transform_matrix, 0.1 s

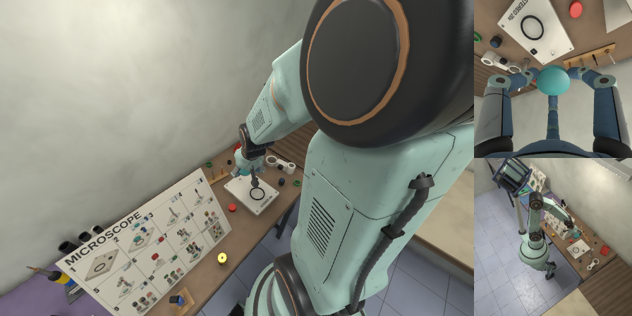R 329 -188 1025, 32 -22 -92, 87 46 19, 53, tips 0 -34 147, 30 17 146, -30 17 146. Base. Camera 29 153 1543, 50 -49 -72, -70 -71 0
matrix: -0.382 0.868 0.316 0.329 0.861 0.459 -0.219 -0.188 -0.335 0.189 -0.923 1.025; gripper: 0.053; thumb: 0.000 -0.034 0.147; index: 0.030 0.017 0.146; middle: -0.030 0.017 0.146
base: 0.000 0.000 0.000

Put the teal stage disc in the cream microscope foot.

matrix: -0.371 0.878 0.301 0.328 0.872 0.441 -0.213 -0.190 -0.320 0.184 -0.930 1.019; gripper: 0.038; thumb: 0.000 -0.026 0.145; index: 0.020 0.011 0.143; middle: -0.020 0.012 0.144
